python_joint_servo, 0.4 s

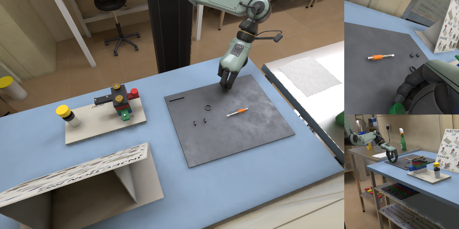R joints -64 9 81 -37 -91 91, 392 355 30, 0 0 -100, 89 -46 0, 19, tips 20 38 148, 31 77 150, 8 75 149, -13 49 71. Torso joints 839. Base. Camera 936 246 600, -51 -14 -85, -20 98 -4
arm.servo_j([-1.112, 0.153, 1.418, -0.642, -1.585, 1.586])
arm.gripper.move(0.019)
arm.move_thumb(0.020, 0.038, 0.148)
arm.move_index(0.031, 0.077, 0.150)
arm.move_middle(0.008, 0.075, 0.149)
arm.move_ring(-0.013, 0.049, 0.071)
torso.move(0.839)
base.move(0.000, 0.000, 0.000)

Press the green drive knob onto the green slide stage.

arm.servo_j([-1.051, 0.116, 1.571, -0.643, -1.642, 1.468])
arm.gripper.move(0.004)
arm.move_thumb(0.020, 0.044, 0.147)
arm.move_index(0.030, 0.073, 0.149)
arm.move_middle(0.008, 0.072, 0.148)
arm.move_ring(-0.013, 0.050, 0.068)
